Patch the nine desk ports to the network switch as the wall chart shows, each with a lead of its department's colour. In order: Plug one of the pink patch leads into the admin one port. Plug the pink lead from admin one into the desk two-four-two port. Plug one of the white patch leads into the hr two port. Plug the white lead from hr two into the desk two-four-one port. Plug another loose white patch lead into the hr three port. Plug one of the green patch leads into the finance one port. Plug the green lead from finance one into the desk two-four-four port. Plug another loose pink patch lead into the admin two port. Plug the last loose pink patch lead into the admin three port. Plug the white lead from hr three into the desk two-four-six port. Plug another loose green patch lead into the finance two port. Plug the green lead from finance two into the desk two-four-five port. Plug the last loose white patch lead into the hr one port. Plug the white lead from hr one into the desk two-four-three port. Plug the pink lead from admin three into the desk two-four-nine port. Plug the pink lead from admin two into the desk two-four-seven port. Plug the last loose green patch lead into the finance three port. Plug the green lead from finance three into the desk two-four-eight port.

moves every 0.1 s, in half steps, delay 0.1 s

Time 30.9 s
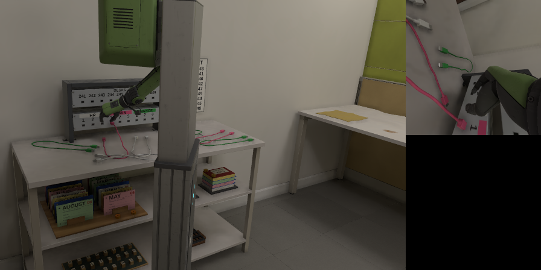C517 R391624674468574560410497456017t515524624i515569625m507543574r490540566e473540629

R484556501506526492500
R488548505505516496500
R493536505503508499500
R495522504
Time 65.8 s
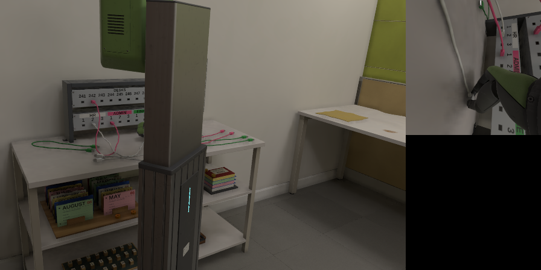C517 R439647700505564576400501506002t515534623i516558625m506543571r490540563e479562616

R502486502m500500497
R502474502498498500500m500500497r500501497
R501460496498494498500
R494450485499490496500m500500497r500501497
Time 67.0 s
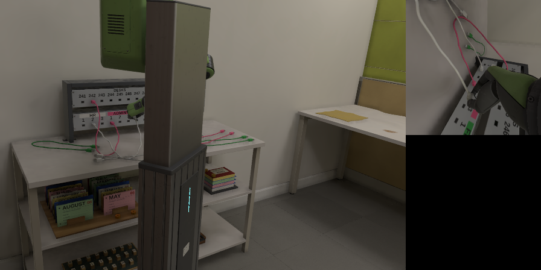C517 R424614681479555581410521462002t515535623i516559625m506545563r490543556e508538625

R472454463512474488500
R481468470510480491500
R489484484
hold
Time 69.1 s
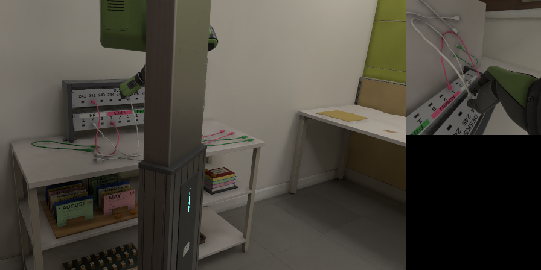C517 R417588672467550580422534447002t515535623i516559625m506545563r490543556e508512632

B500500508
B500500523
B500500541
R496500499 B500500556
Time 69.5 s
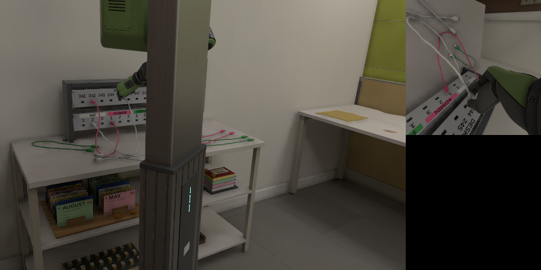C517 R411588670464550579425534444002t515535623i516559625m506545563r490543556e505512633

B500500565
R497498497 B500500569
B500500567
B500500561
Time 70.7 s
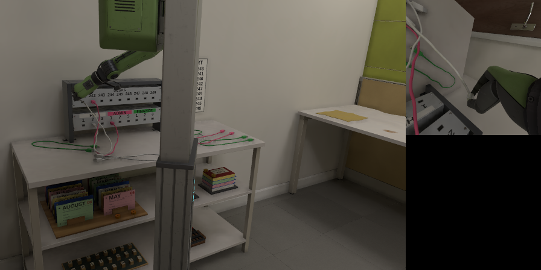C517 R367588646441550563446534423002t515535623i516559625m506545563r490543556e466511641

hold
R504504509493508500500
R507508520484518500500
R508512530477526500500
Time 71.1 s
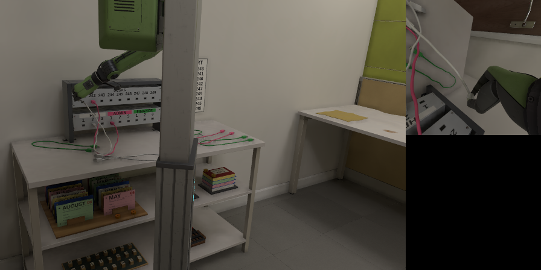C517 R367588647444552564443532424002t515535623i516559625m506545563r490543556e466511641

R508514537471530502500
R509516540468534502500
R510518543469534505500
R504520544473530510500
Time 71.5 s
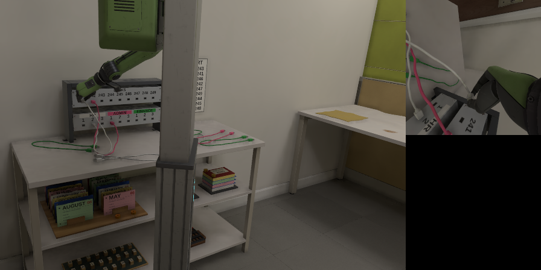C517 R370592655457565563427516434002t515535623i516559625m506545563r490543556e465511641

R497520545480522511500
R492518537487514514500
R489514526495506513500
R493508512t506532485
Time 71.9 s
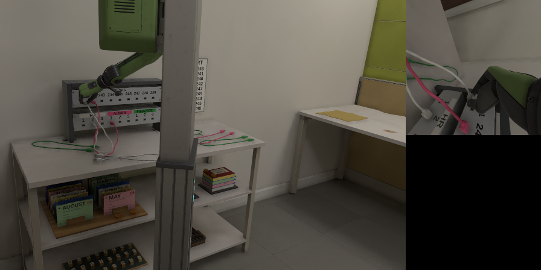C517 R369596664460570559417501444002t515535623i516559625m506545563r490543556e465517639

R499502502502500504500
hold
hold
hold
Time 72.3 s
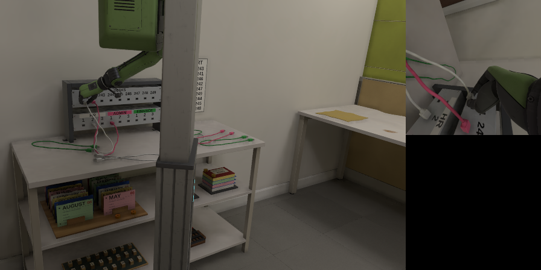C517 R369597665458568560417499444002t516534624i516559625m506545563r490543556e465520636

hold
R497502505503498502500
R495504509505496503500
R493502508504498505500
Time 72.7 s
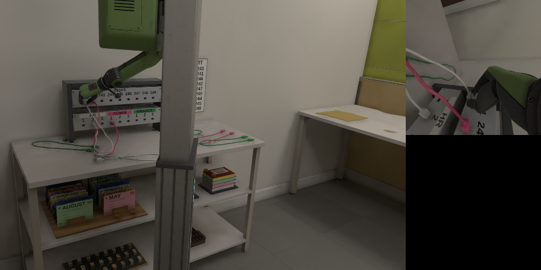C517 R368597665457567561418499443002t516534624i516559625m506545563r490543556e465521636

R493502508
R493500508503500502500
R495500509
R495500509502502501500t504532484
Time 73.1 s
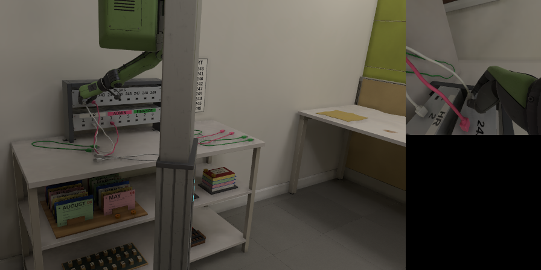C517 R367597667455564562418499443002t517534624i516559625m506545563r490543556e465523635

R495500509
hold
R499500506500500500500
hold
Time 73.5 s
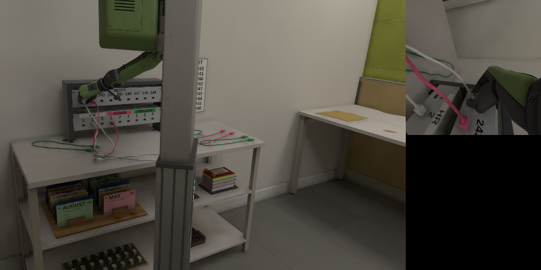C517 R367597668455564563418498443002t517535623i516559625m506545563r490543556e464524634

hold
Rt502531485i507467482
hold
hold
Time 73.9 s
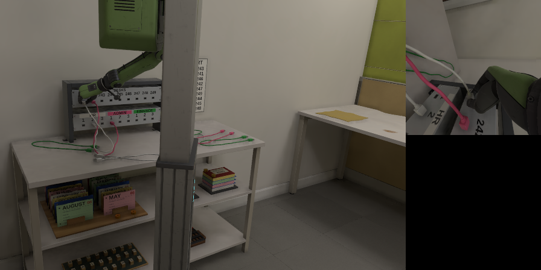C517 R367597668455564563418498443002t517535623i516559625m506545563r490543556e464524634

R496500511502500501500
R494502518502502501500
R493502519503502502500
R492502521503502502500
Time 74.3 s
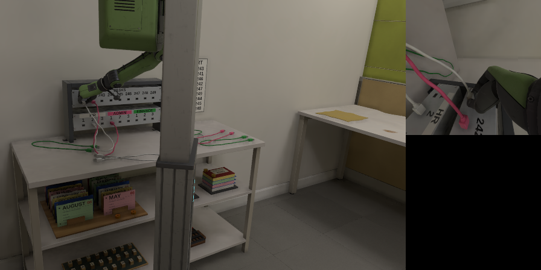C517 R366597669455563563417497444002t517535623i516559625m506545563r490543556e464525634

R492502525503502502500
R490504529502504501500
R493504524
hold
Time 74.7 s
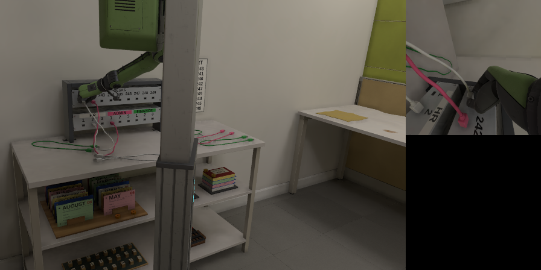C517 R365597670455561565417497445002t517535623i516559625m506545563r490543556e462526633

hold
R497502510499500497500t501517494i503483493
R500502500499498497500t500501500i500501500
R498502499499498497500t500499500i499502500
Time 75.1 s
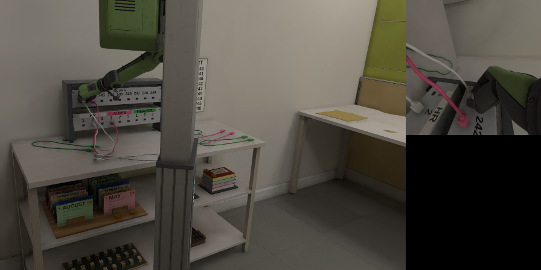C517 R365597670455562564417497444004t517533624i517559625m506545563r490543556e463526634

Rt500498500i499503500
Rt500497500i499503500
Rt500497500i500503500
hold
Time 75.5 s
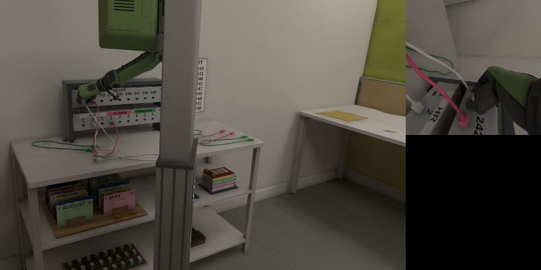C517 R365597670455562564417498444009t517530624i516563625m506545563r490543556e463525634

R501498498498500499500m500500502r500499501
R509488489497498494500t499499500m500499506r500499505
R518476478495496485500r500497506
R527466465493496477500i499501500m500500503r500498507
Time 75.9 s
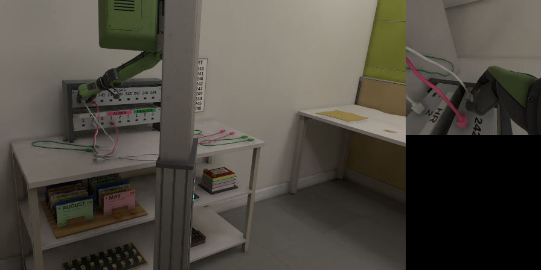C517 R366596669457564563418500443010t517529624i516565625m507544567r490542559e463523635

R530468457490494473500m500500502r500499505
R534484466486488476500t499500500m500500502
R536502482482480483500t499500501
R536510498480476491500m500500502r500500501
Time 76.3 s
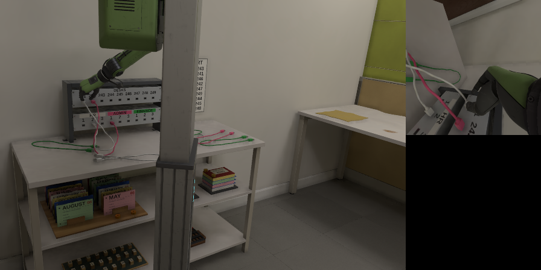C517 R373591661464576555422508438011t516529624i515566625m507544570r490540565e462504644

R540510507479474497500m500500502
R544504512479474497500m500500502
R546498508479476497500m500500502
R543494506480478498500m500500502
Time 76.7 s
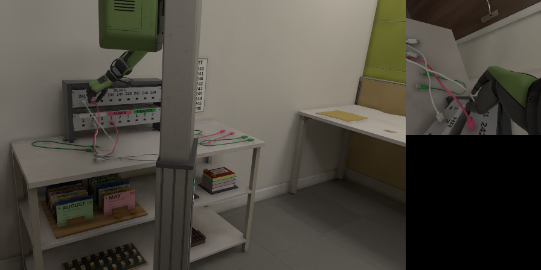C517 R382593662458584535435500424011t515529625i515566625m507543572r490540566e460498646

R539490504482482499500m499500502
R531490502487486499500
R524492502489490498500
R513494501
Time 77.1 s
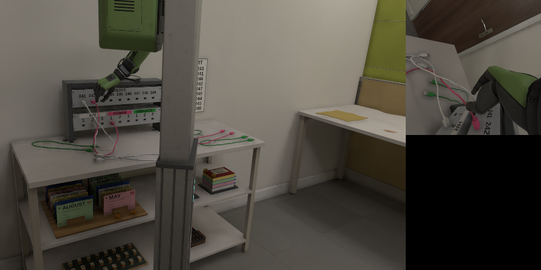C517 R389592662455587520445491417011t515529625i515566625m506543574r490540566e460496647

hold
hold
hold
B500500501
B500500510
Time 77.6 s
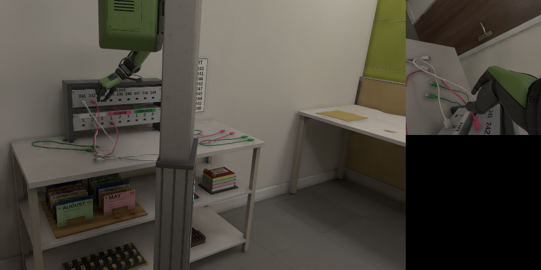C517 R390591662456588518446490416011t515529625i515566625m506543574r490540566e460496647

B500500527
R497500498500498500500 B500500546
B500500559
R495498497 B500500562
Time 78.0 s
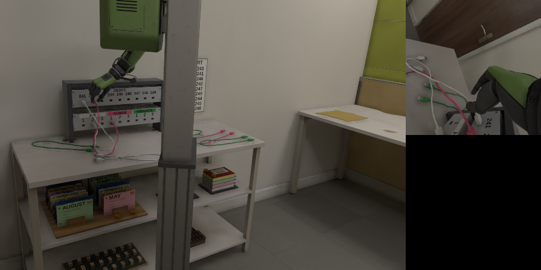C517 R381591657454588514452489413011t515529625i515566625m506543574r490540566e451496646

B500500558
B500500547
B500500530
R504500501 B499500512
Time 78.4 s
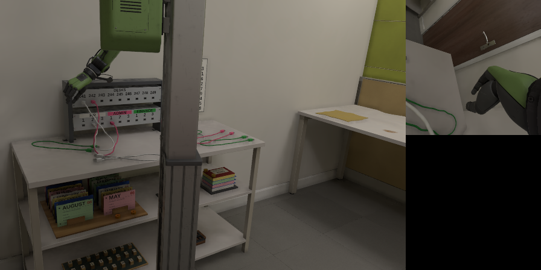C517 R359591641453588506468490406011t515529625i515566625m506543574r490540566e430496643

R504500504 B495500504
B488500506
B479500512
R504498499 B471500518
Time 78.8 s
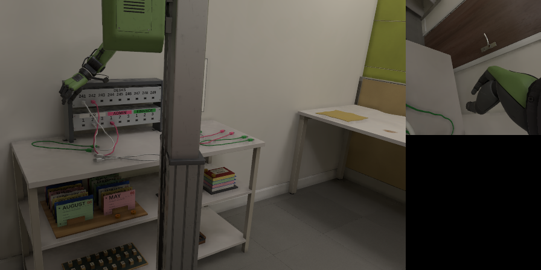C517 R357591638453588505471490405011t515529625i515566625m506543574r490540566e428496642

B464499523
R503498497 B457499529
B451499532
B445498535
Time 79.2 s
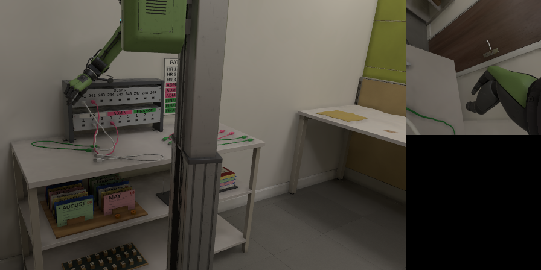C517 R366591634452588501478490403011t515529625i515566625m506543574r490540566e437496644

B440498539
B436497541
B432497542
R500498500 B429497544
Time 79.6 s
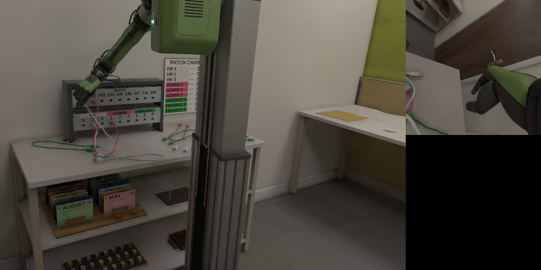C517 R376591629452588497488490401011t515529625i515566625m506543574r490540566e445496646

B428497545
B427497547
B427497547
B427497546
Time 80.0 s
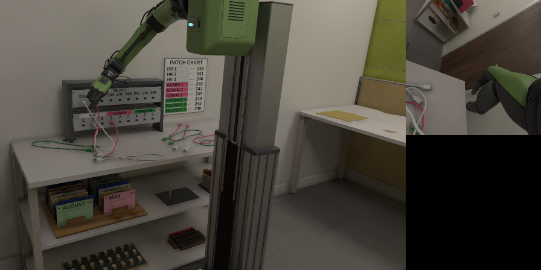C517 R392591625453588490502490401011t515529625i515566625m506543574r490540566e458496650

B428497546
B431497544
B435497542
B439497538
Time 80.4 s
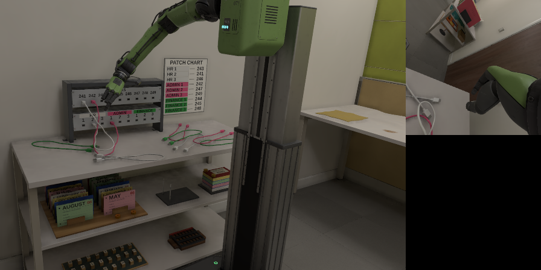C517 R409591622455588483517490402011t515529625i515566625m506543574r490540566e472496658

B444498534
B450498530
R500500500 B456498527
B463499523
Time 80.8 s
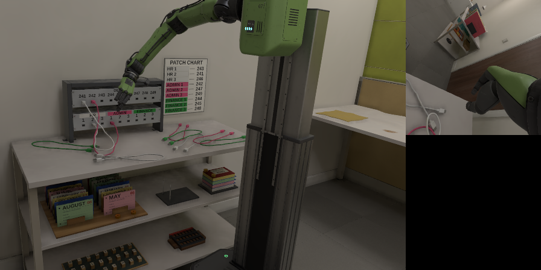C517 R422591622457588479527490404011t515529625i515566625m506543574r490540566e479496664

B470499517
R498502500 B479499513
B487499509
B494499504
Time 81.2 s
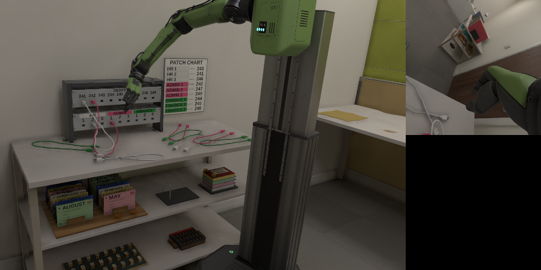C517 R428591624458588477531490406011t515529625i515566625m506543574r490540566e483496668

hold
R500500498
hold
hold
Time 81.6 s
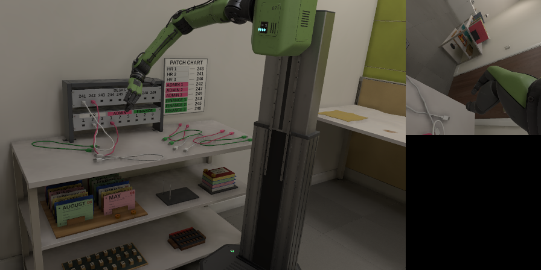C517 R428591624458588477531490406011t515529625i515566625m506543574r490540566e483496668

hold
hold
R500502500 B500500500
R500510500e500510500
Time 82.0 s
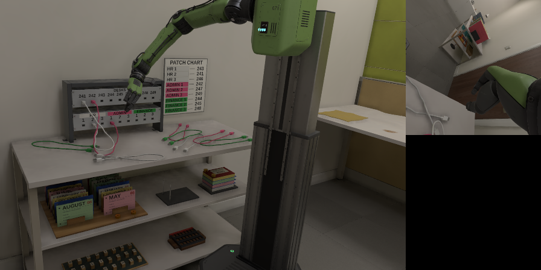C517 R428591624458588476532490406011t515529625i515566625m506543574r490540566e483496668

R500522500e500524500
R500536500e500536500
R500548498e502544502
R500556498e505550503
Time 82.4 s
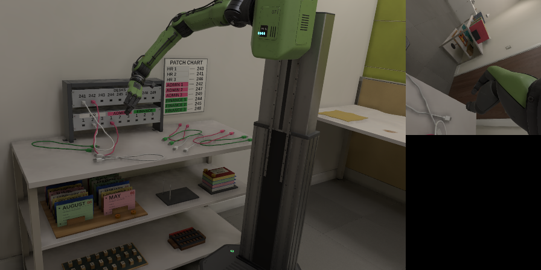C517 R428596624458588477532490406011t515529625i515566625m506543574r490540566e483500668

R498554498e504550501
R498552498e502548502
R498548498e500546500
R498550500e500546500
